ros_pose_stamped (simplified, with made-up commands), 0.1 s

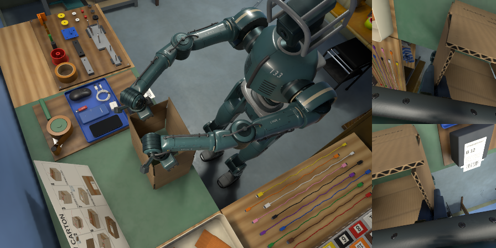R 550 -130 244, -38 -15 -91, 1 -99 16, 3. L 561 119 244, -39 12 -91, 1 -99 -13, 3. Base. Camera 809 440 1268, -32 -38 -87, -87 48 11
right_pose: {position: {x: 0.5505, y: -0.1301, z: 0.2440}, orientation: {x: 0.978, y: -0.010, z: -0.195, w: 0.079}}
right_gripper: {position: 0.0032}
left_pose: {position: {x: 0.5615, y: 0.1191, z: 0.2443}, orientation: {x: -0.978, y: -0.016, z: 0.196, w: 0.065}}
left_gripper: {position: 0.0030}
base: {forward: 0.0000, left: 0.0000, turn_left: 0.000}

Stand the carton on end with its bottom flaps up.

right_pose: {position: {x: 0.5516, y: -0.1314, z: 0.2390}, orientation: {x: 0.978, y: -0.010, z: -0.189, w: 0.087}}
right_gripper: {position: 0.0035}
left_pose: {position: {x: 0.5610, y: 0.1212, z: 0.2393}, orientation: {x: -0.978, y: -0.017, z: 0.197, w: 0.071}}
left_gripper: {position: 0.0034}
base: {forward: 0.0000, left: -0.0001, turn_left: 0.000}
